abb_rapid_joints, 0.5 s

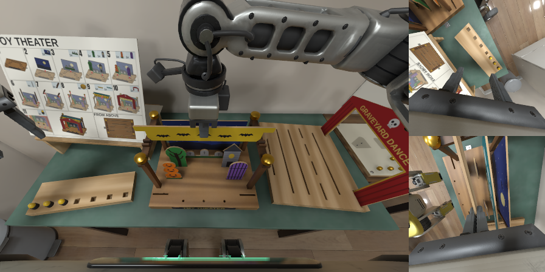R joints 93 16 -83 110 -84 96 4, 341 1 258, 0 0 -100, 100 -1 0, 3. L joints 103 93 -85 128 -80 104 -99, 290 375 284, 0 0 -100, -71 71 0, 60. Torso joints 423. Base. Head 0 52. Camera 115 0 529, 61 0 -79, 0 -100 0
T_ROB_R: MoveAbsJ [93.2,16.2,-83.5,109.5,-84.5,95.8,4.5], vmax, fine, tool0;
T_ROB_R: g_MoveTo 3.2;
T_ROB_L: MoveAbsJ [102.8,93.3,-85.3,127.6,-79.7,104.3,-99.4], vmax, fine, tool0;
T_ROB_L: g_MoveTo 59.7;
Set_torso [422.6];
Set_base [0.0,0.0,0.0];
Set_head [0.1,52.1];

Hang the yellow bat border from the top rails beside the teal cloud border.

T_ROB_R: MoveAbsJ [92.5,16.2,-84.2,109.8,-85.4,95.2,4.6], vmax, fine, tool0;
T_ROB_R: g_MoveTo 0.2;
Set_base [0.0,0.1,0.0];
Set_head [0.0,52.0];
